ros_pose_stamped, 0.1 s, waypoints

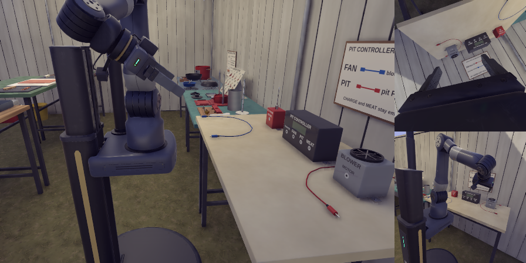R 165 -302 347, 76 25 -59, -19 97 17, 98. Base. Camera 156 -885 438, 11 93 -35, 99 -11 1
pose: {position: {x: 0.1650, y: -0.3019, z: 0.3471}, orientation: {x: -0.047, y: 0.892, z: 0.120, w: 0.434}}
gripper: {position: 0.0984}
base: {forward: 0.0000, left: 0.0000, turn_left: 0.000}

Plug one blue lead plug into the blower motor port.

pose: {position: {x: 0.1935, y: -0.2518, z: 0.3224}, orientation: {x: -0.255, y: 0.826, z: 0.138, w: 0.483}}
gripper: {position: 0.0904}
base: {forward: 0.0001, left: -0.0004, turn_left: 0.000}
